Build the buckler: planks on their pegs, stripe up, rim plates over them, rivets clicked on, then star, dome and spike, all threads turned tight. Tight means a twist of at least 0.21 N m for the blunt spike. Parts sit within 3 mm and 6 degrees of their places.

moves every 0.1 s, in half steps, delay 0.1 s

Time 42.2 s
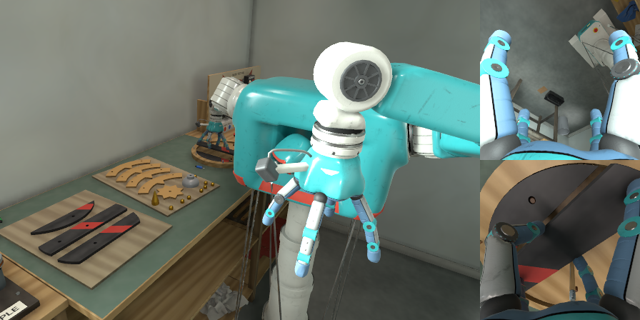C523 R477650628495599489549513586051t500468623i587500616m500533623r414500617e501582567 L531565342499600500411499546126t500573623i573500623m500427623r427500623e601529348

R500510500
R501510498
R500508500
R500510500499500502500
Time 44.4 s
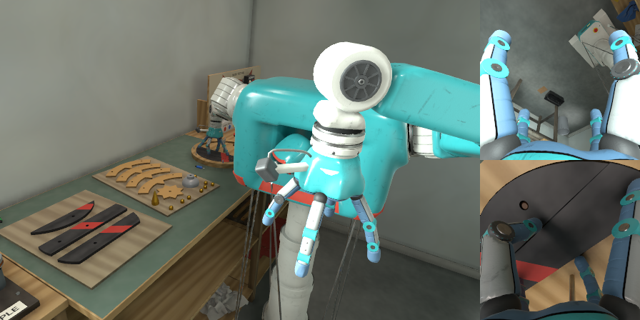C523 R476657628494599488549514586060t500464623i587500616m500537623r413500616e492582567 L531565341499600500411499546126t500573623i573500623m500427623r427500623e601529348

R500482500505500497500i504500497
R499470498509500497500i503500497
R493460488512502495500i503500497e575520487
R484454476512506493500i503500497e565520484
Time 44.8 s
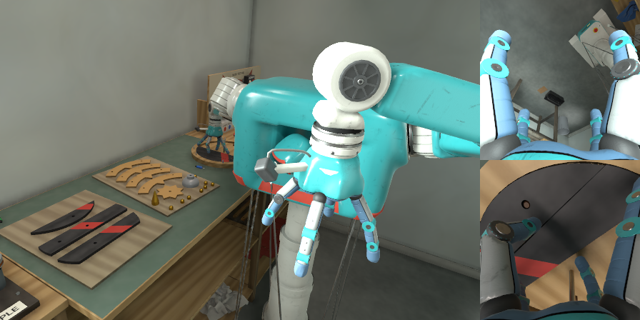C523 R476654628496600491549510587061t500463623i591500613m500537623r411500614e501584566 L531565342499600500411499546126t500573623i573500623m500427623r427500623e601529348

R474456463512510493500e552526480
R459470442507516496500e535538475
R445486420502522499500e521544471
R432496402500528500500e511546470
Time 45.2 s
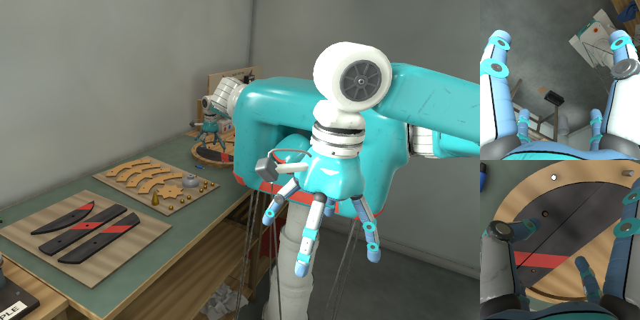C523 R471646620500600500556500583061t500463623i590500614m500537623r411500615e512590562 L531565341499600500411499546126t500573623i573500623m500427623r427500623e601529348

R425498391500530500500e499548470
R421498388500532500500e489544474
R421498388499534502500
R423498389499532502500
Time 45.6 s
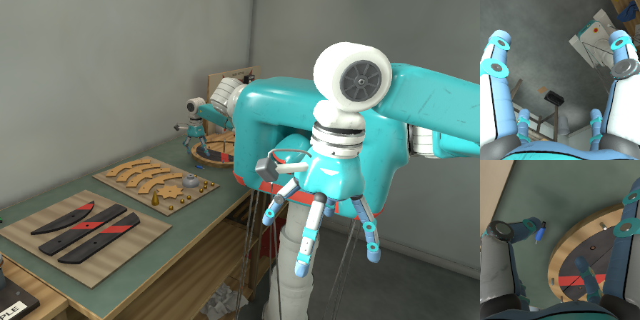C523 R456645598501600500572499569061t500463623i590500614m500537623r411500615e513600556 L531565341499600500411499546126t500573623i573500623m500427623r427500623e601529348

R423498389498532499500
R421498388498534499500e458516493
R421498388499534502500e458500506
R423498389499532502500e452492513
